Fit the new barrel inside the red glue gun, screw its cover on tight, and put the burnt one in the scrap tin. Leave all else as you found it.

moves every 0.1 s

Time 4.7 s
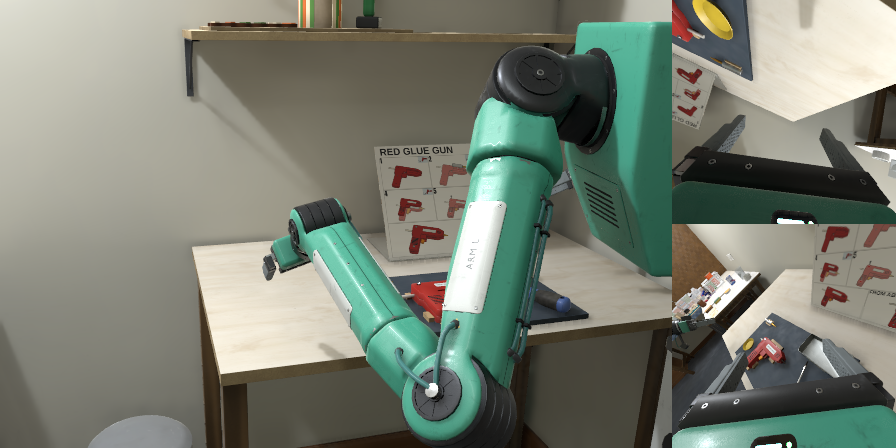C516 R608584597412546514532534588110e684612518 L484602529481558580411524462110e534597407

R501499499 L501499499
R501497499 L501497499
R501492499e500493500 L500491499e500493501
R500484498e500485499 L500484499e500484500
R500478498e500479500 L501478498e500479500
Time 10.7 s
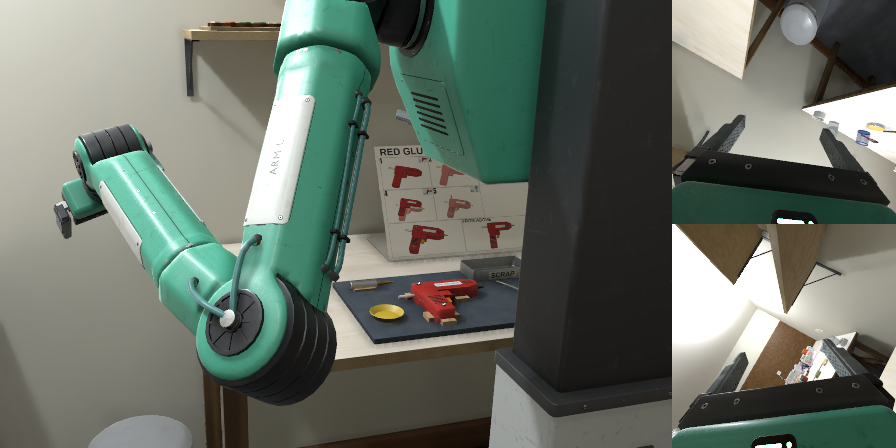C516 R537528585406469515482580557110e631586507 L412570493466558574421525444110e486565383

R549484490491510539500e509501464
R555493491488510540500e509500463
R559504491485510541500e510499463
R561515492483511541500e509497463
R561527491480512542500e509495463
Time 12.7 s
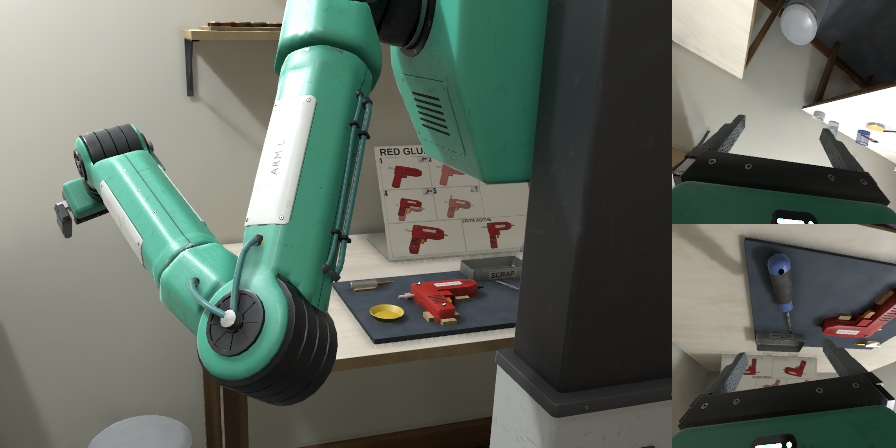C516 R610606571475584548416506445110e680570473 L412570493466558574421524444110e486566383

R491512475487500506500e505495496
R494508481491500504500e503496497
R496504487494500503500e502498498
R498501493
hold
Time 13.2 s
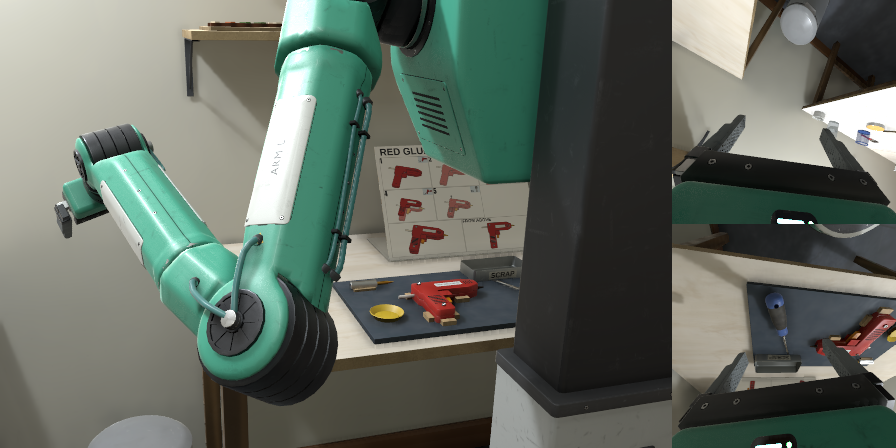C516 R612609564477590536416500445110e683568472 L412570493466558574421524444110e486565383

hold
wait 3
L503499501500501499500
L510498504501502497500
L519498508502504495500
L528496512503507493500
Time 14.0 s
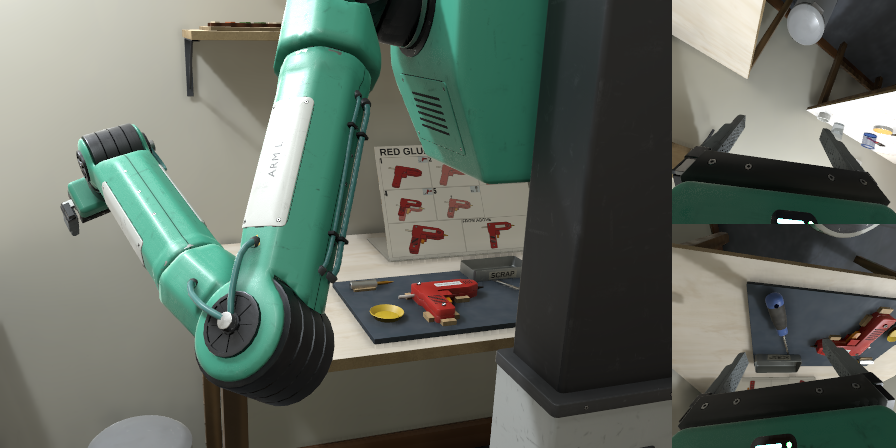C516 R612609564477590536416500445110e683568472 L414570497470556577420528448110e484567385

L537494515504509490500e495505515
L545492516504510488500e495505518
L551488516504512486500e495507522
L557485515505514484500e495508525
L564481513505515482500e495508529
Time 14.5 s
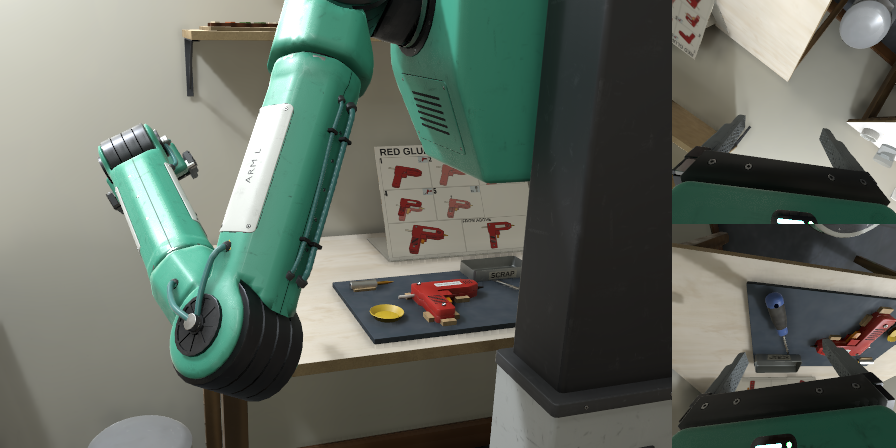C516 R612609564477590536416500445110e683568472 L428566516491544589417546469110e476570392

L568477510504516480500e495507533
L570473507503518479500e494506536
L571471502502519479500e494506539
L571469497502519478500e496505540
L570467493502519478500e500506540
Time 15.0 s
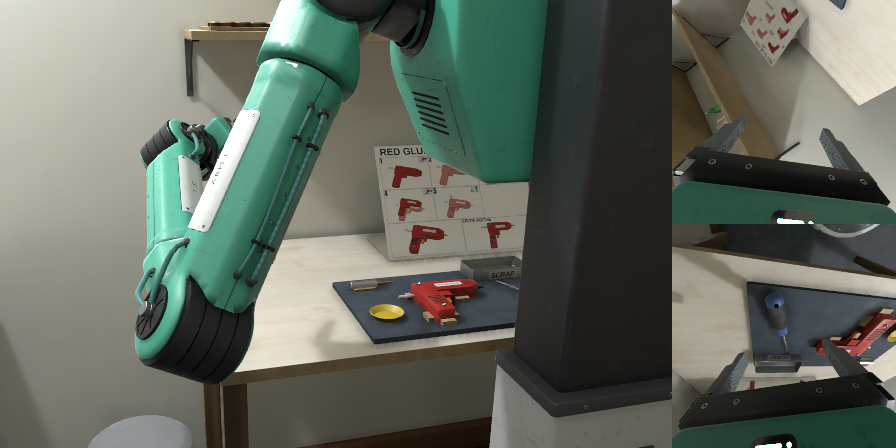C516 R612609564477590536416500445110e683568472 L459551543533512594433573514110e463574407

L567466489503518478500e506507539
L566465487504516478500e512508538
L563464485504514479500e516508538
L560466484503513480500e518507539
L558469483501512481500e519505541
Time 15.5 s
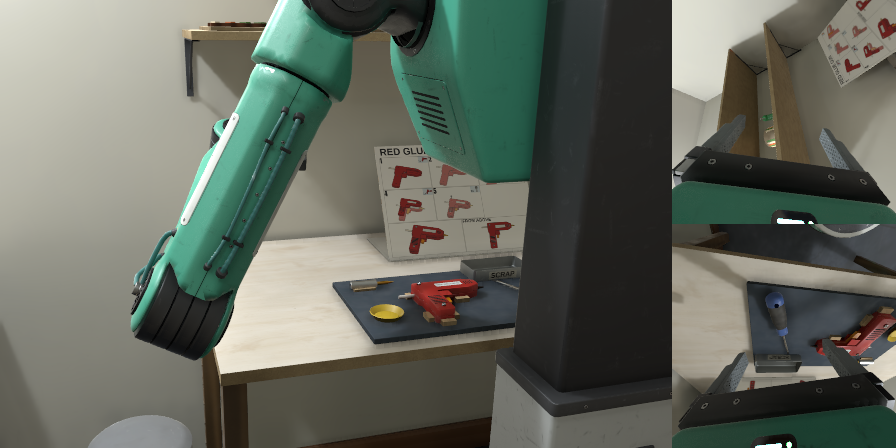C516 R612609564477590536416500445110e683568472 L491533559556475579465579550110e456578428

L555473483499511483500e519503541
L555478482496510486500e520500542
L555481482493509489500e521498543
L556483483490508491500e525496544
L558484484486507494500e530494546
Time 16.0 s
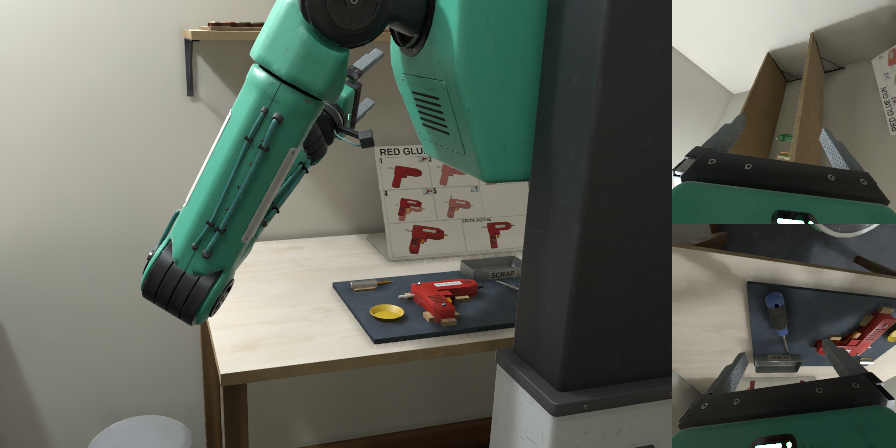C516 R612609564477590536416500445110e683568472 L521521570559455567496581558110e453578454

L561488482483507499500e534492546
L561496476481507504500e534488546
R499499499 L557505472479508509500e529483545
L547516472476510514500e522477545
L534524475471509518500e515471545
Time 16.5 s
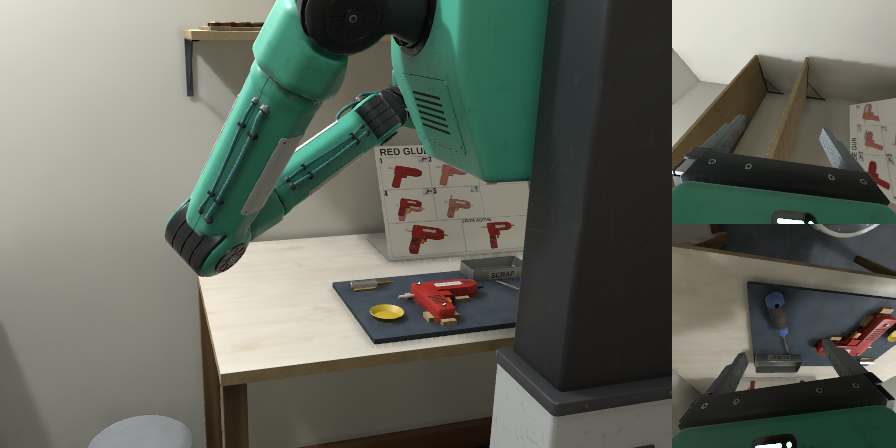C516 R612609564477590536416500445110e683568472 L553522578563472572515596524110e453571482

L520531480468505520500e508467544
L509537484468501521500e504465541
L499541487470498522500e502465537
L491542490473495522500e502465533
L484542492476492522500e502465530
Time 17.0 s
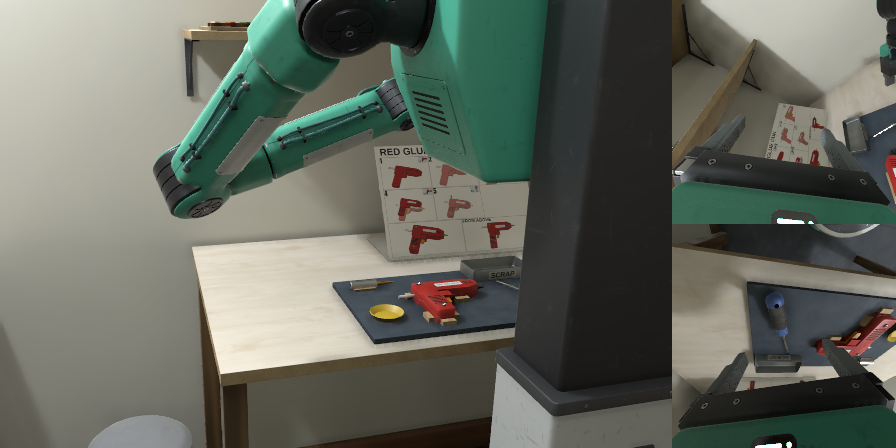C516 R612609564477590536416500445110e683568472 L562543574563522574518589458110e444555499

L477540495479490522500e501465527
L472537498483488521500e501467523
L469534500486487520500e501470520
L467530502489487519500e501472517
L466525504492487517500e500475514
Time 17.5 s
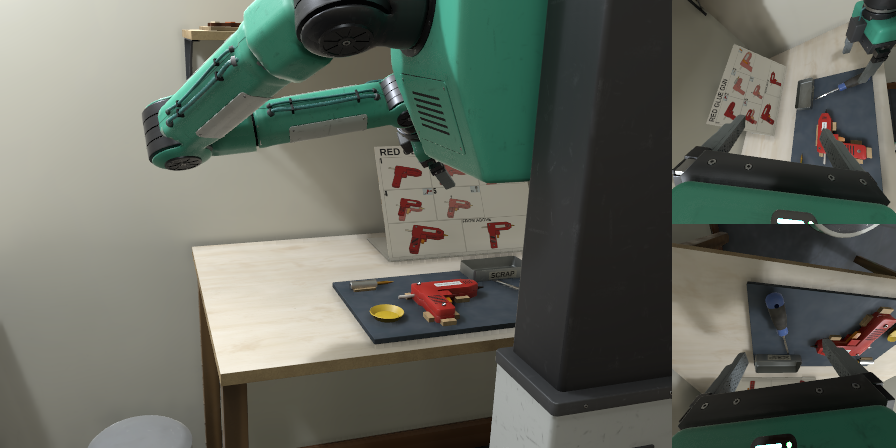C516 R612609564477590536416500445110e683568472 L550563565541563566522563426110e437538509

L468520504494488515500e500477512
L470516504495489513500e502480509
L473512504497490511500e501483508
L477508503498492509500e500487506
L483505502498494507500e501490504
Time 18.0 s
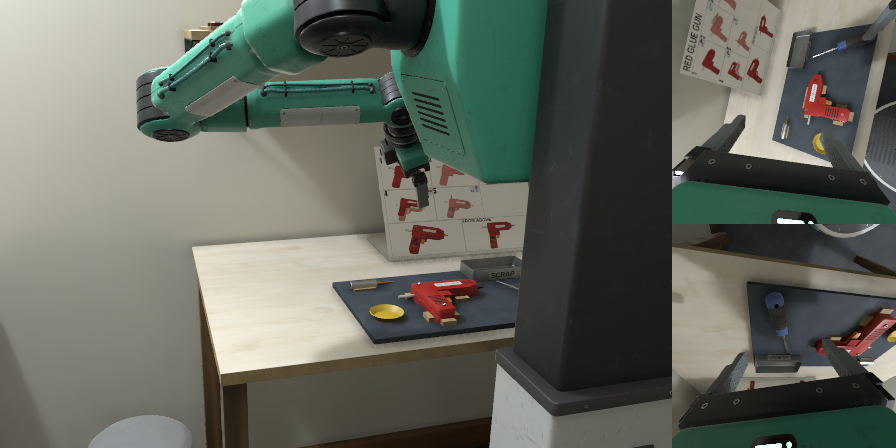C516 R612609564477590536416500445110e683568472 L537571558521579558529552420110e434529512

L489503501499496505500e501493503
L494501501500498502500e501497501
hold
hold
hold
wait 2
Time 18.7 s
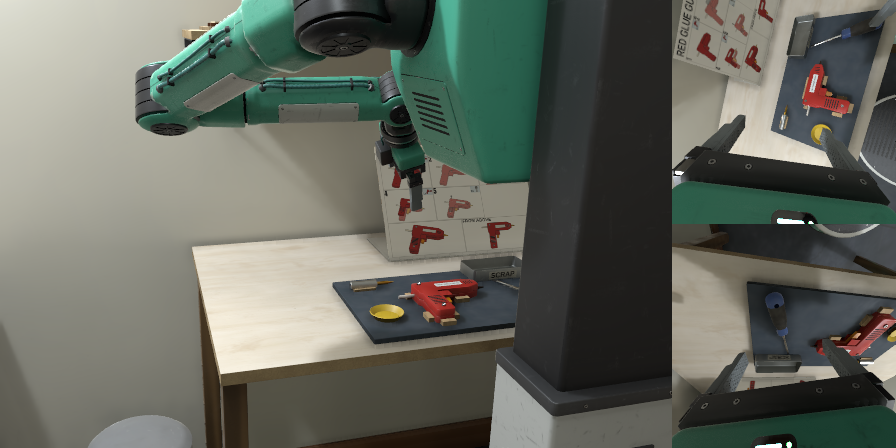C516 R612609564477590536416500445110e683568472 L533572557514582556531550419110e434527513

hold
L498499498
hold
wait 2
E494500
E473499
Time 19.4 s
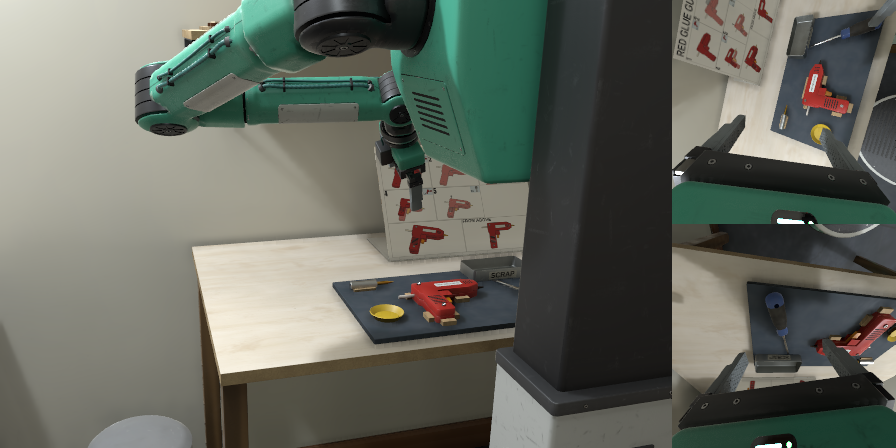C516 R612609564477590536416500445110e683568472 L533572556515582556531550419110e434527513

E442498
E411497
E395497
E399497
E423498
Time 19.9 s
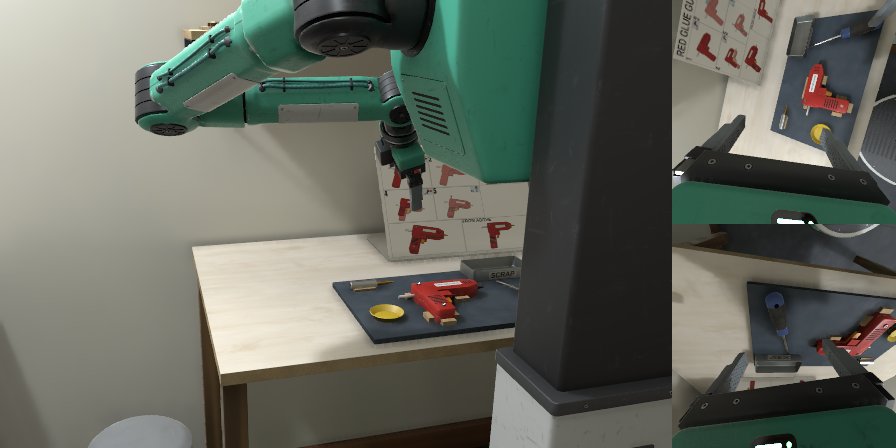C516 R612609564477590536416500445110e683568472 L533572556515582556531550419110e434527513

hold
hold
hold
hold
hold
hold
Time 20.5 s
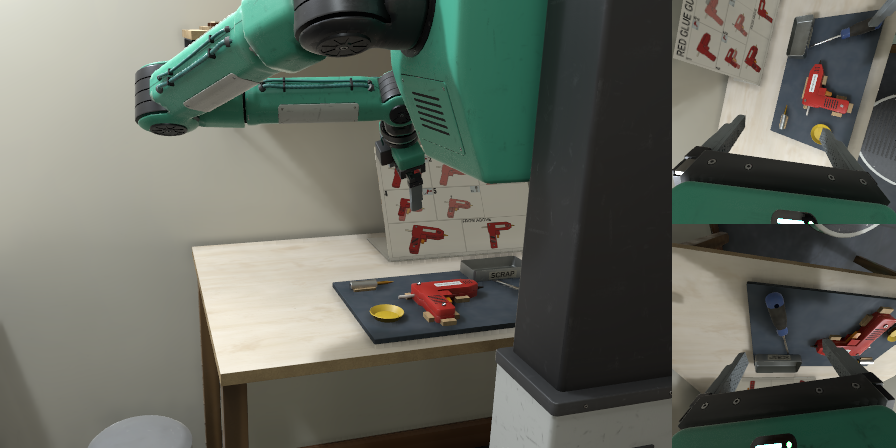C516 R612609564477590536416500445110e683568472 L533572556515582556531550419110e434527513

hold
R499504501499500500478
R497510504499499500460
R496518507500499500463
R495524510500500500474
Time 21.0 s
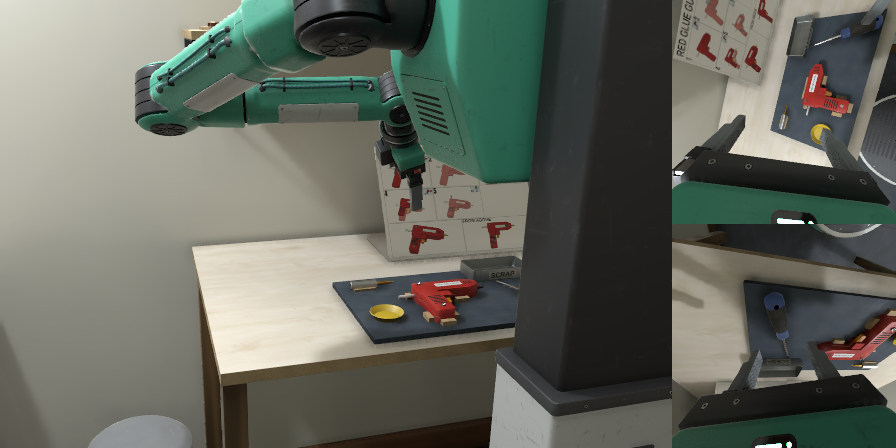C516 R611614566476591535417500444067e681570474 L533572556514582556531550419110e434527513

R495528511
R495526511
R495520508
R497512505
R498506501
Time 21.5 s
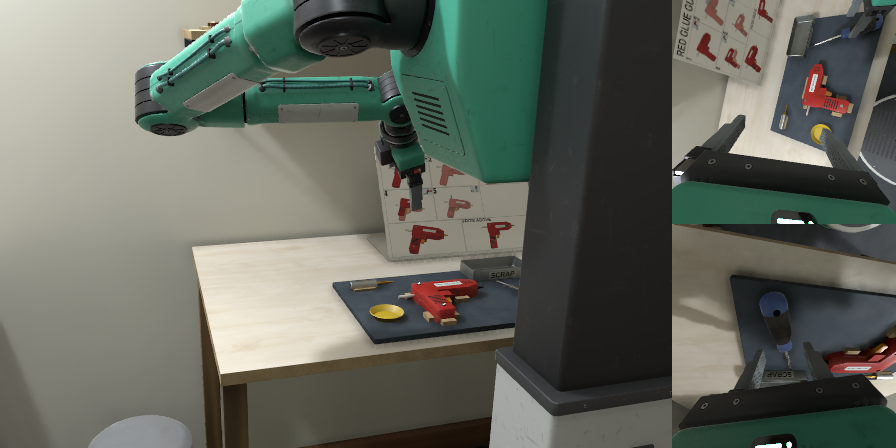C516 R608627572476591534417499445056e676574477 L533572556515582556531550419110e434527513

hold
R500499499
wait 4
R500498499
hold
hold
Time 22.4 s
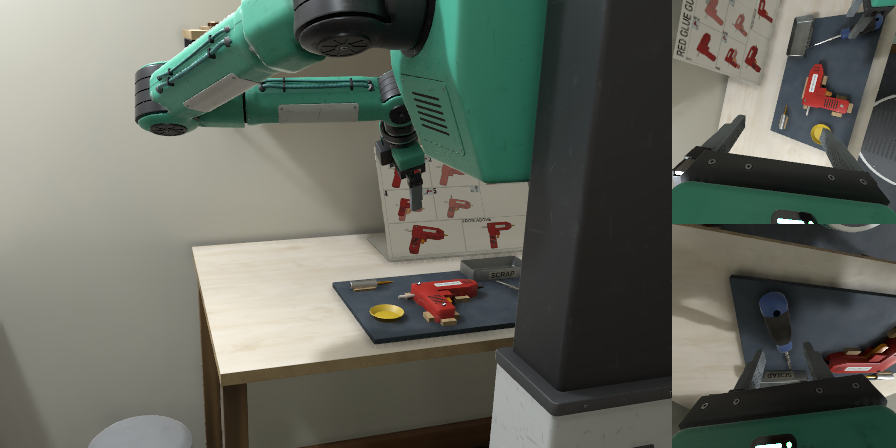C516 R608627572476591535417499445056e676574477 L533572556515582556531550419110e434527513

hold
R499502499
R498505501
R497509503
R497512505501500499500
R497511505
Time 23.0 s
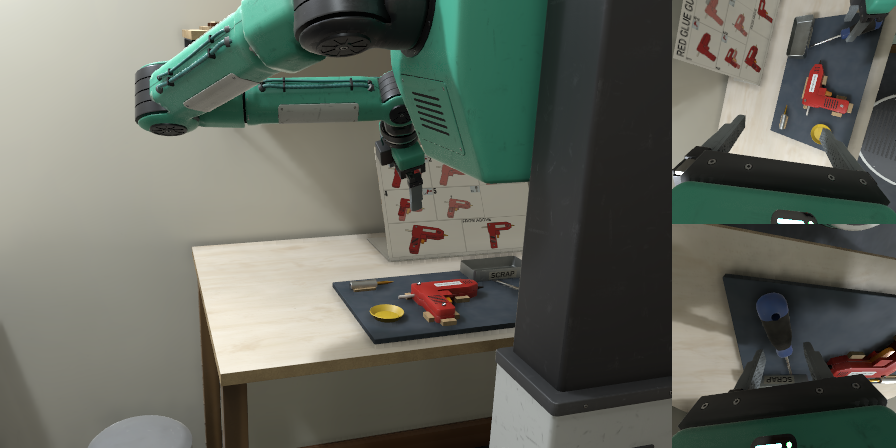C516 R607631573477591535417500445056e674575478 L533572556515582556531550419110e434527513

R497510503
R497506501
R499503501
hold
hold
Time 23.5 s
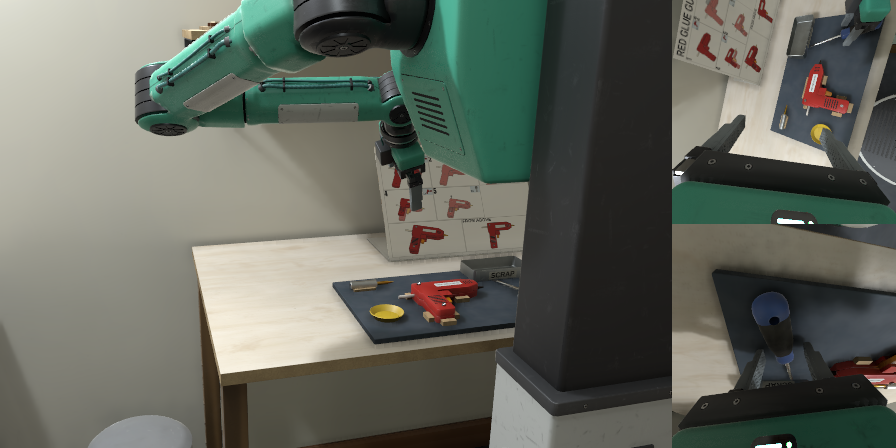C516 R606634574477591535417500445056e672576479 L533572556515582556531550419110e434527513

R500499499500500500460
R500499499500500500460
R500499499500500500460
R499499499500500500468
hold
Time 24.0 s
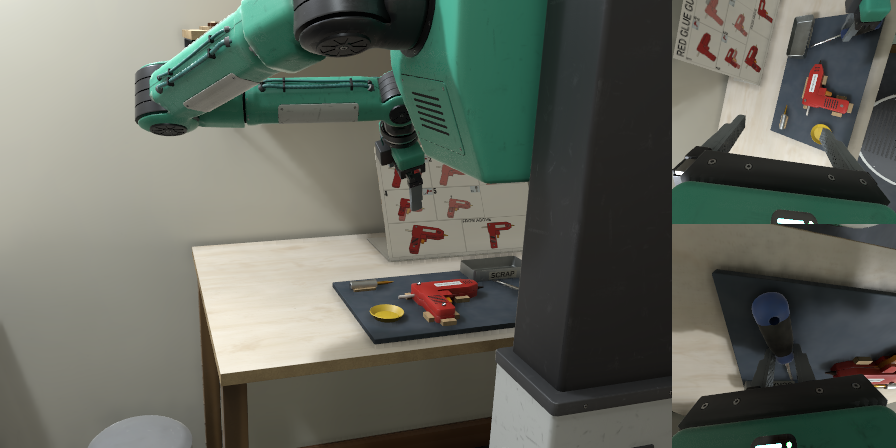C516 R606634574477591535417500445027e672576479 L533572556515582556531550419110e434527513

hold
R500499499
hold
hold
R500495499
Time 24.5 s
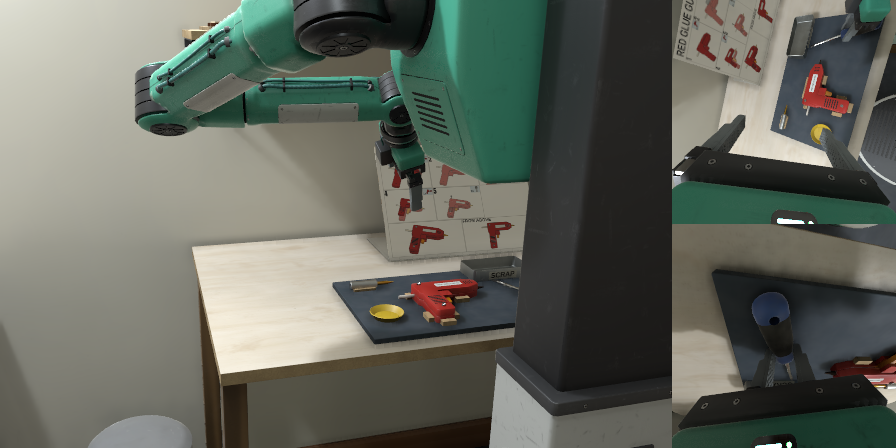C516 R606634574477591535417500445027e672576479 L533572556515582556531550419110e434527513

R500490499
R499485499499501501500
R497481498498503502500
R494480497496505504500
R492481496494507505500
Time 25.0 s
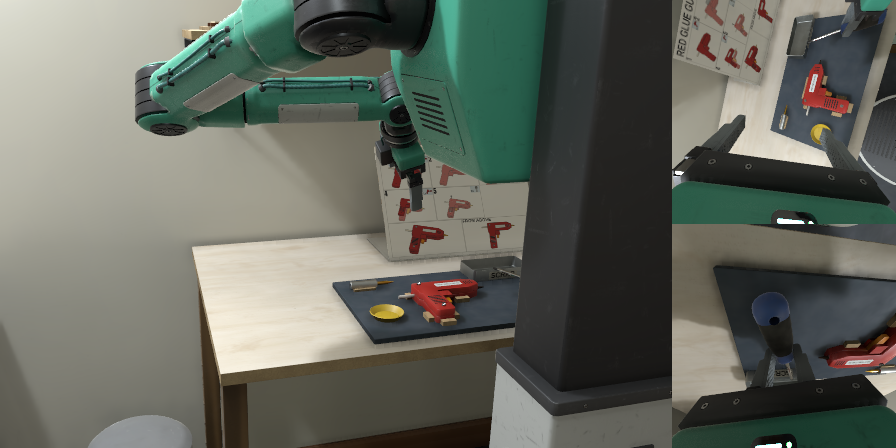C516 R605626574475591532414494450027e672576479 L533572556515582556531550419110e434527513

R490484495492509507500
R488487494490511508500
R487489494489512509500
R487489495489513509500
R487489494489512509500
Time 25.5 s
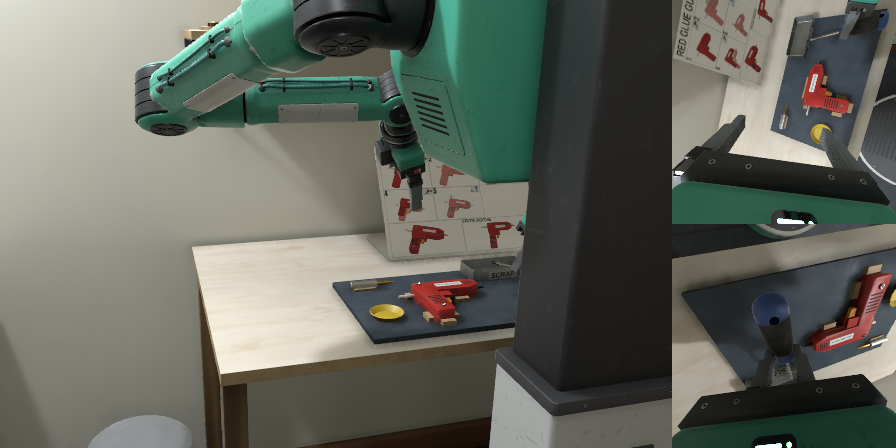C516 R599620571468592521408475470027e665580480 L533572556514582556531550419110e434527513

R487489494489512509500
R486489494489513509500
R486489495490513509500
R487489494490512509500
R487488494489512509500e478507498 L500499498500500500490
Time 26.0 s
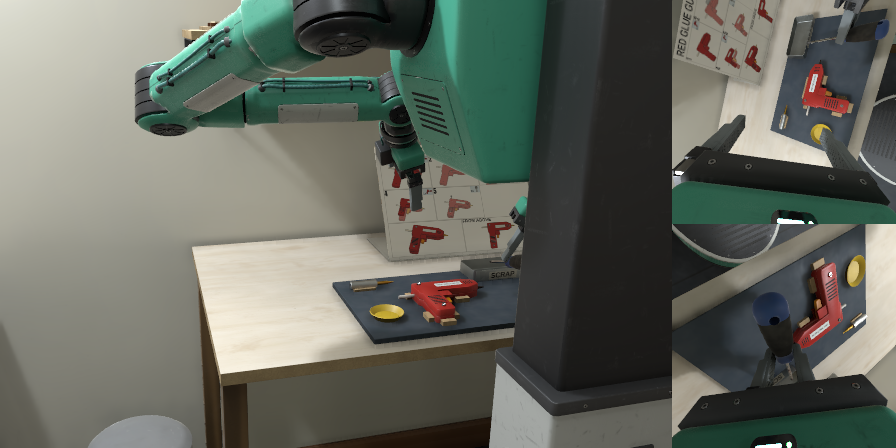C516 R591614568455589511411455502027e655584480 L533572556515582556531550419109e434527513

R487488495489512509500 L504499497
R486488495489512509500 L508498496500500500490
R487489495490512509500 L514497493
R487488495490512510500 L520496490500500500490
R487488495489512510500 L526496488
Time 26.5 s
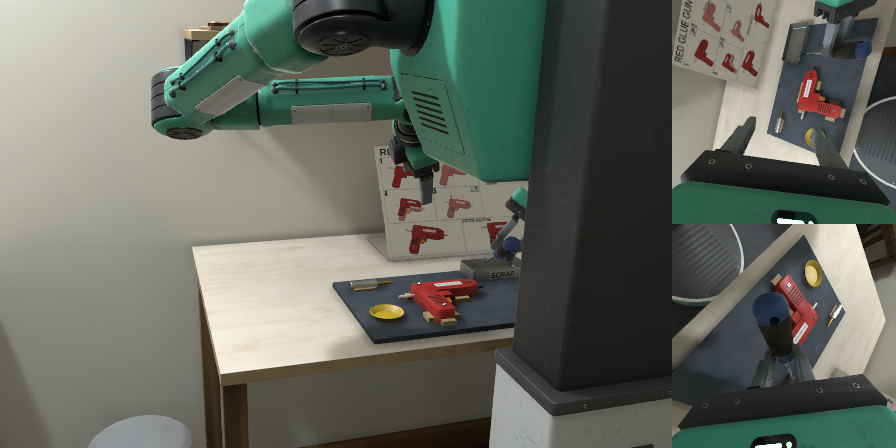C516 R584608565442582505424444532027e644587477 L540571553514582555531550419080e439529516

R487488495489512509500 L530496487500500500490
R487488495489513509500 L531495486
R487488495489513509500 L530495486500500500490e534505518
R486487496490512509500 L530495485
R486487496490512509500 L531495486
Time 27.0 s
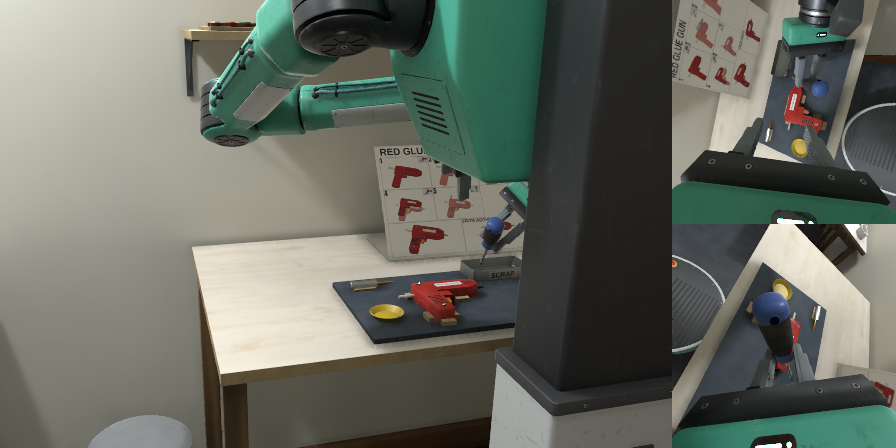C516 R577601563430572504444443560027e632589474 L557569547514582555531549419060e456533526

R487488496489512509500 L528495487
R487488495489512509500 L522496489
R488489496491511508500 L516497492
R490491497493509507500 L510498494
R493493498494507505500 L504499496
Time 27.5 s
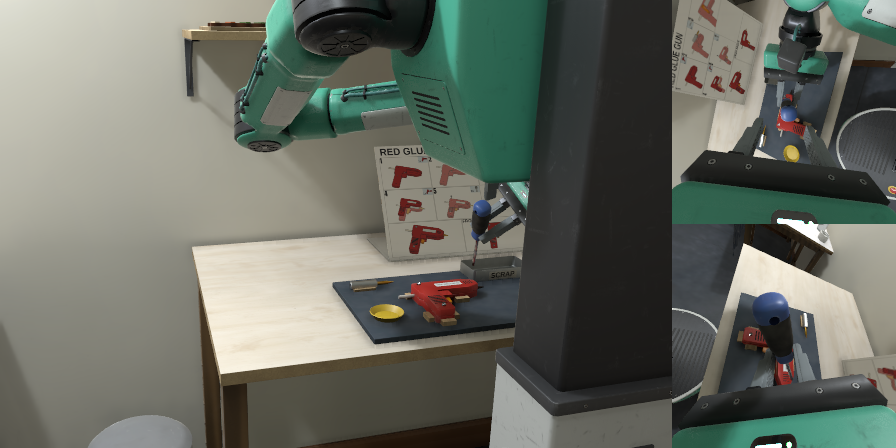C516 R571596561422562506466449579027e621590469 L567568543514582555531549419060e469536531

R495495498496504503500 L501499498
R497497498498502502500
hold
R500499499
hold
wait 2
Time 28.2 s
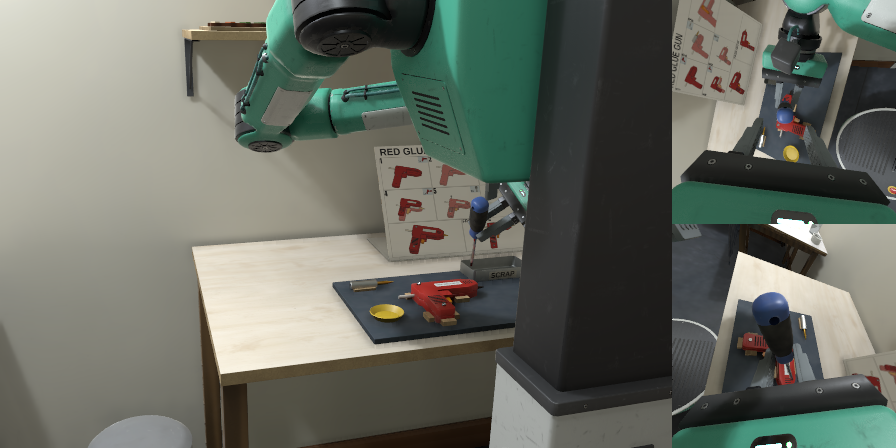C516 R570596561421560507469451581027e619589468 L567567543514582555531549419060e470537531

L500504501500499501500
L501509504499498502500
L503518509498498503500
L503525514498499503500
L503530517498499503500
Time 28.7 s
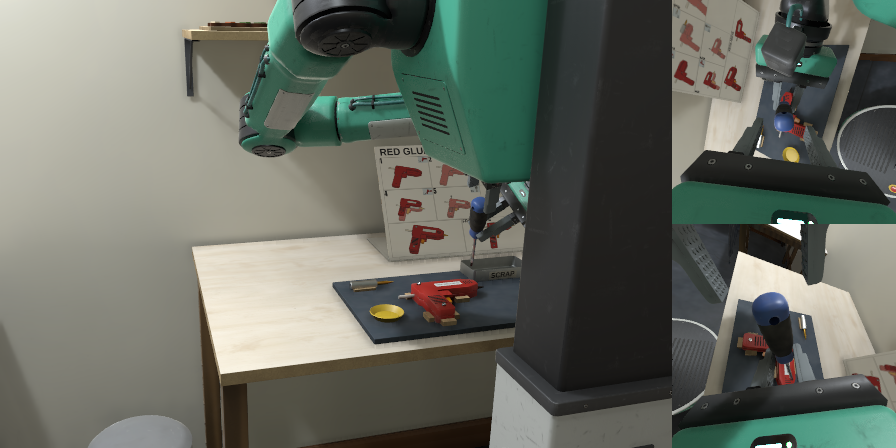C516 R570596561421560507469451581027e619589468 L568577548509584553531548418060e472538530

L503531518
L503528516
L502521513e499503498
L502512507
L501506503
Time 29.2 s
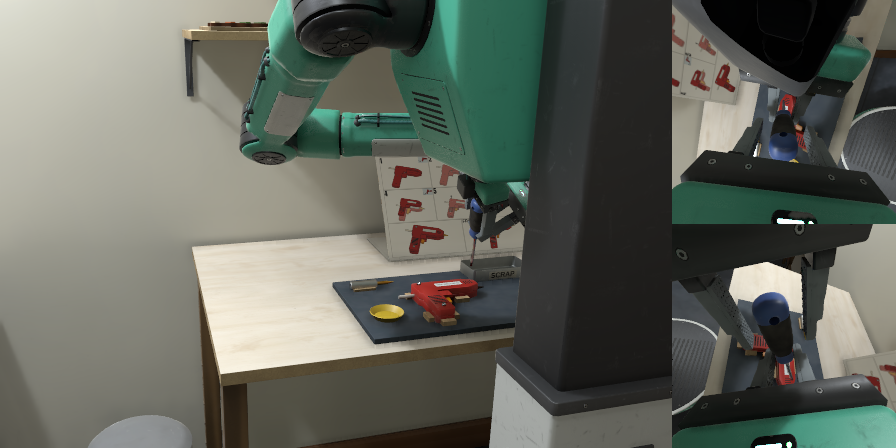C516 R570596561421560507469451581027e619590468 L570589556508585552531548418060e472541529

L500502500
hold
hold
L500499499500500500460
L500499499500500500460
L500499499500500500460
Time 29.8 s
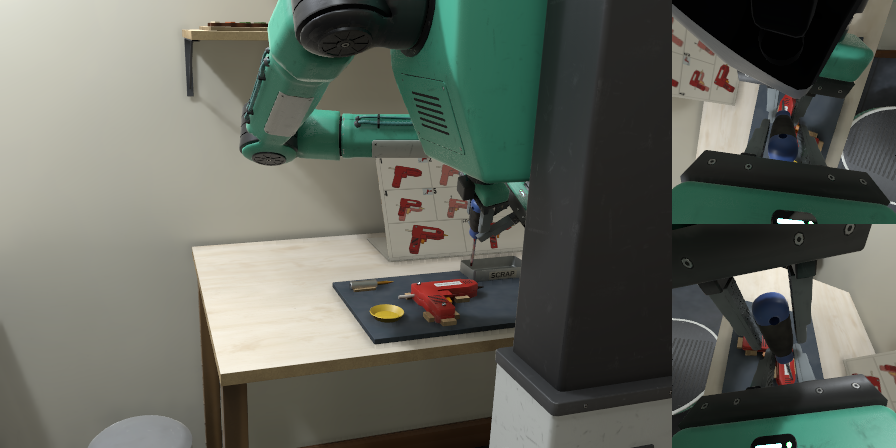C516 R570596561421560507469451581027e619590468 L570589556509585552531548418033e472542529

L500499499500500500467
hold
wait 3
R500499499501500499534
hold
R500499499500500500500
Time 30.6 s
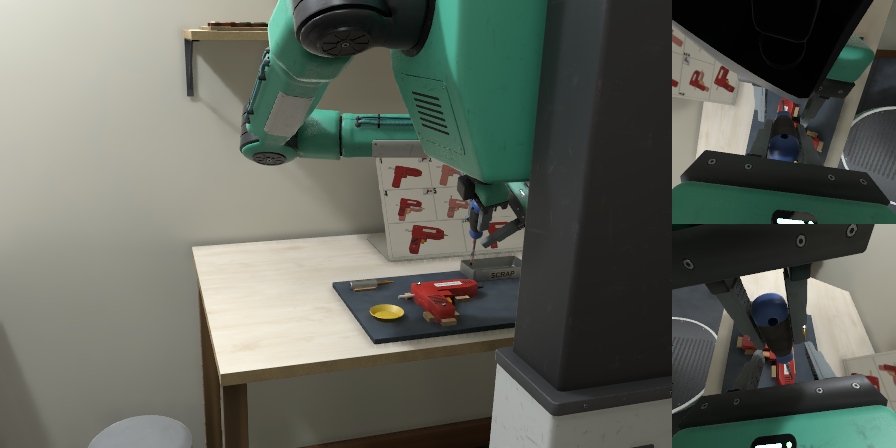C516 R570596561421561507469450581060e619590468 L570589556508585552531548418032e472542529

L499499498
R502497498
R506494498
R512491497500500500507 L500499499
R519487497
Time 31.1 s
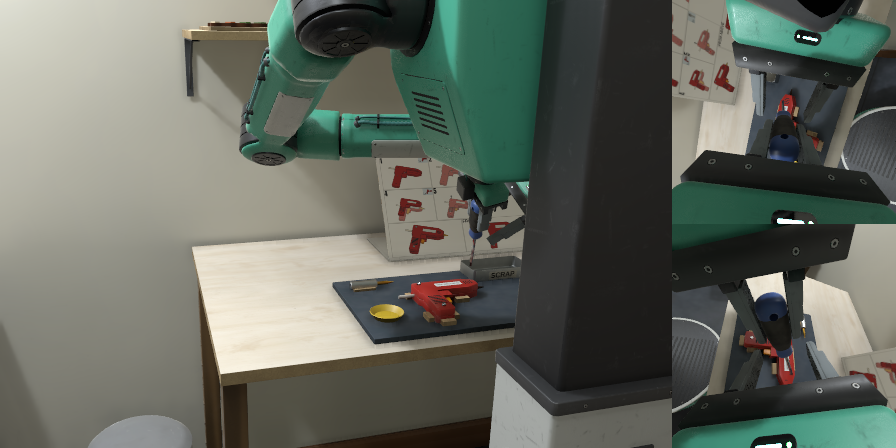C516 R574593561421561507469451581067e620590469 L569589556508585552531548418032e472542529

R521489495498502501516
R520496494495503502500e519499497
R515506493492505503513e520498493 L498499498
R510517492490506504500 L497499497498501500500
R505525492488507505512 L494498495494501501500
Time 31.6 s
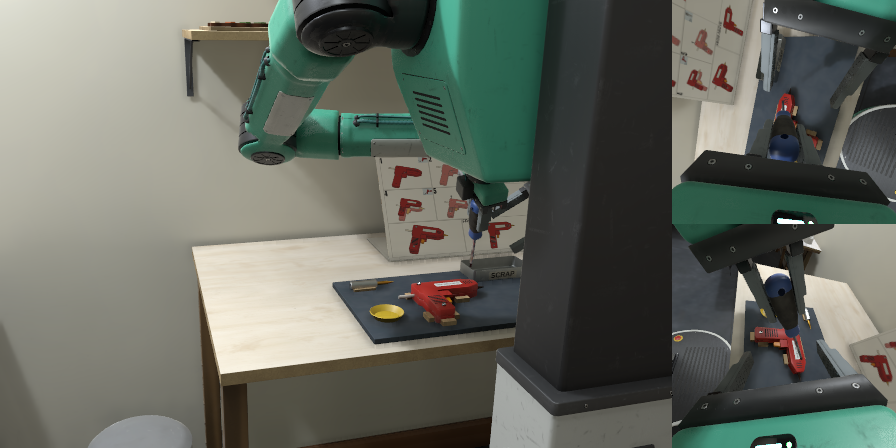C516 R583596558418557506479461589104e628589465 L569589555509586550530546416032e472542528

R502529492487508505500 L489497494490501502500
R500530492487509505505 L486497492487502504500
R497529493487509505500 L484497490485503504500
R492527495487508505500 L483496489484503504500
R485525497487508504500 L482496489483503504500
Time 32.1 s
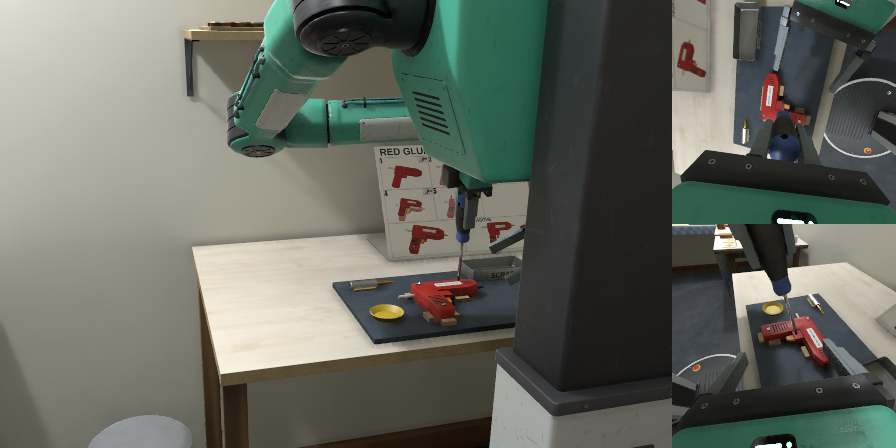C516 R581612555414551505496484599110e622588459 L561588550505597525523523406032e467538528

R479522500488508504500 L483496490483503504500
R476518501490507504500 L485497490485502504500
R479512501492505503500 L488500491488502503500
R485507501495504502500 L491502493491502502500
R491504500497502501500 L494503495494501502500
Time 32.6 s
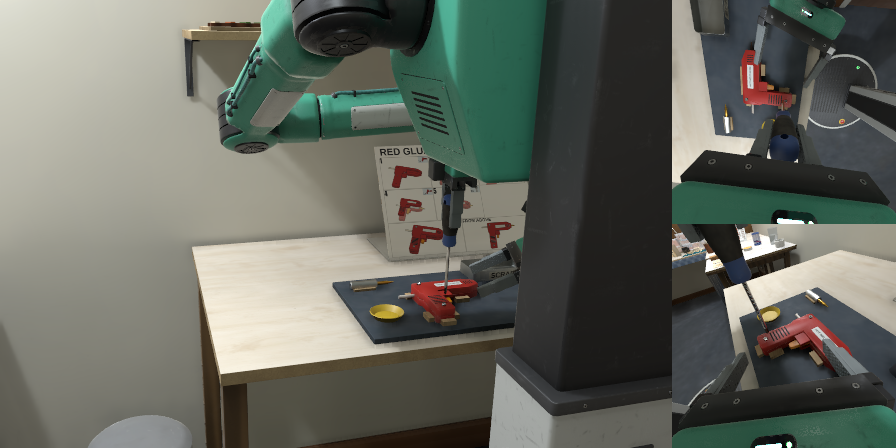C516 R570619556412547507507499600110e612588459 L555588546501600501519501402032e463537528

R496501499 L498503497
L500503499
hold
hold
hold
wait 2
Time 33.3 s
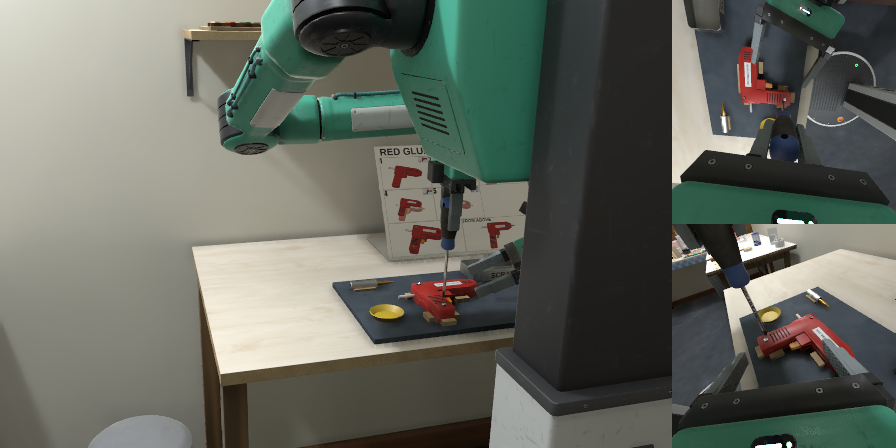C516 R570620556412547506507500600110e612588459 L554589546500600500519500402032e463537528

L500499498500523500500
L500500498499546501500
L500499499499555501500
L500499499500555501500
L500499499500555501500
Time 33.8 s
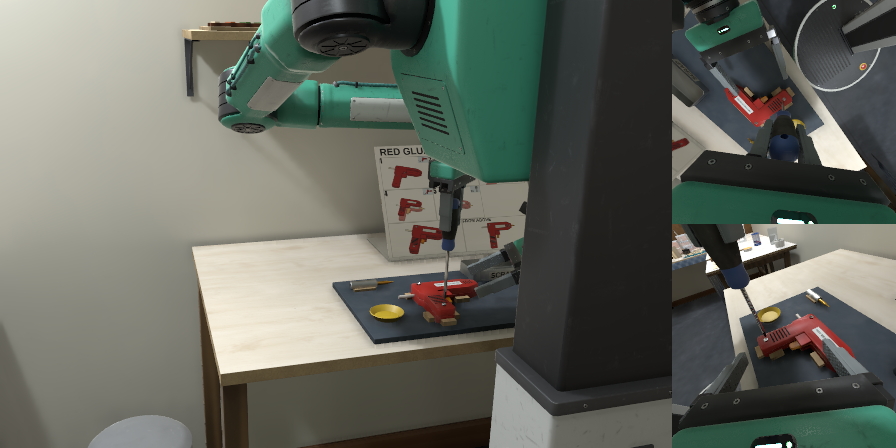C516 R570620556412547506507500600110e612588459 L554589546500600500438500422032e463529532

L500500498500555501500
L500500499500555501500
L500499499500555501500
L500499499500555501500
L500499498500555501500
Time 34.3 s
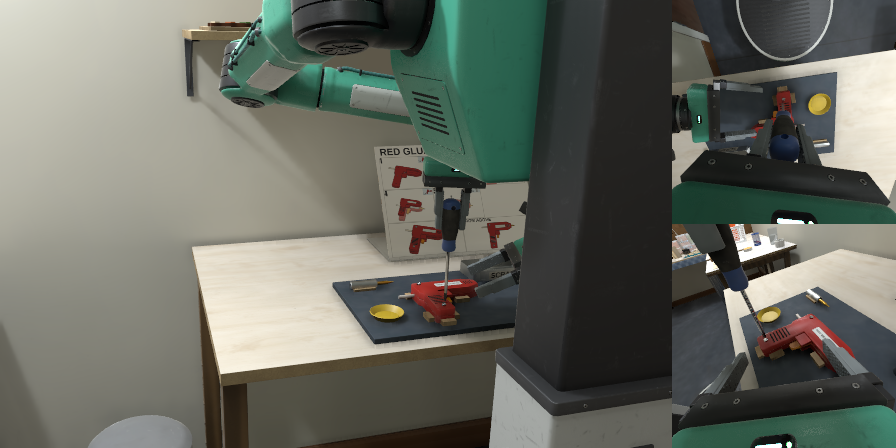C516 R570620556412547506507500600110e612588459 L555590546499600500401499513032e464518536

L500499498500555501500
L500499499500551501500
L500499499500532501500
L500499499500512500500
hold
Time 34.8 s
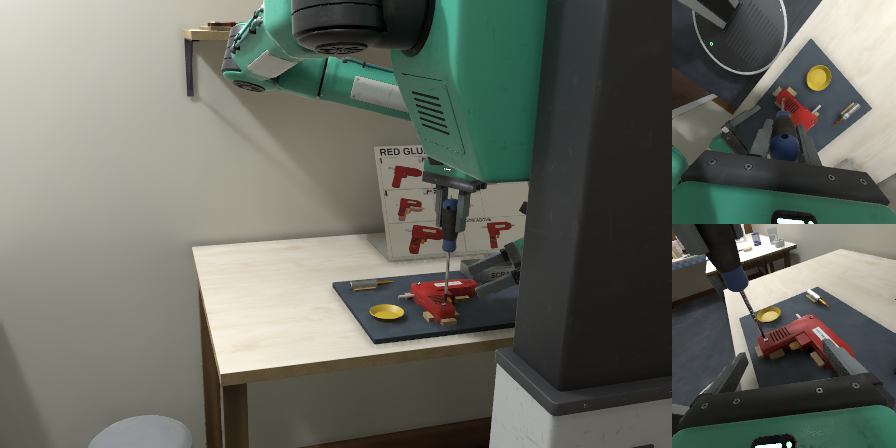C516 R570620556412547506507500600110e612588459 L555590545500600501426499568032e465512539

hold
hold
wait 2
L499501500
L499503500500500501500
L500506499
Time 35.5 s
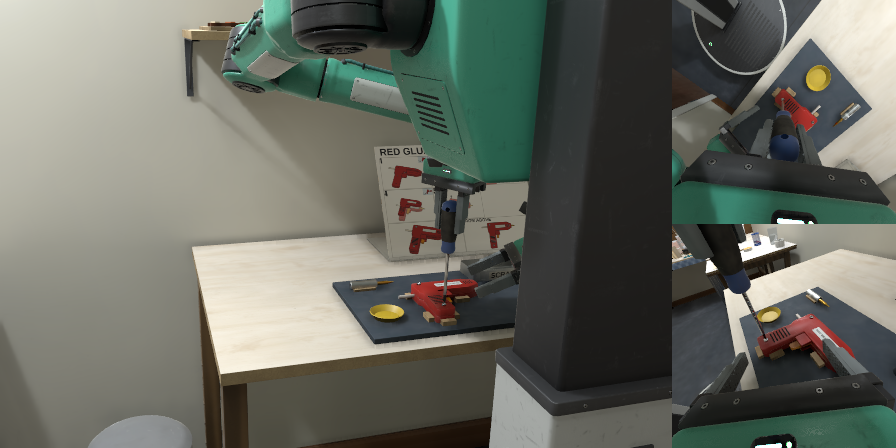C516 R570620556412547506507500600110e612588459 L554591546499600501426499567032e465512539

L500507499
L500504499
hold
hold
L500503499501477499500e499506498
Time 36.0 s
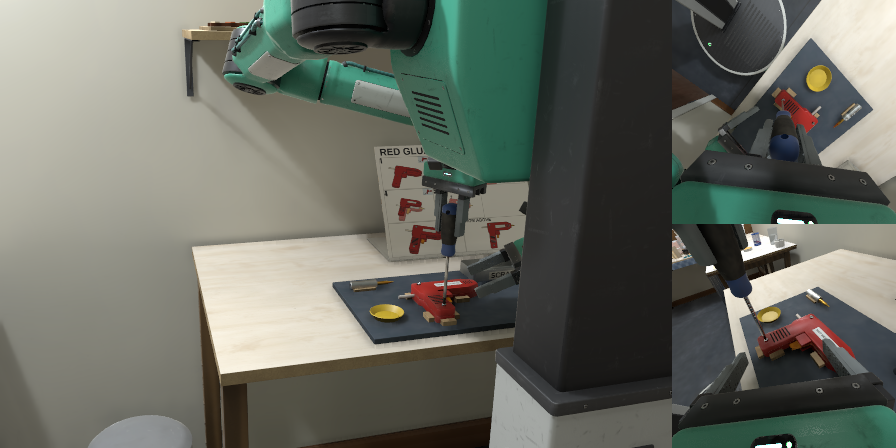C516 R570620556412547506507500600110e612587459 L555592546499600501423499564032e466513538

L500503499501454499500
L500503499501445499500
L500503499501444498500
L499503499501444498500
L500503499501444498500
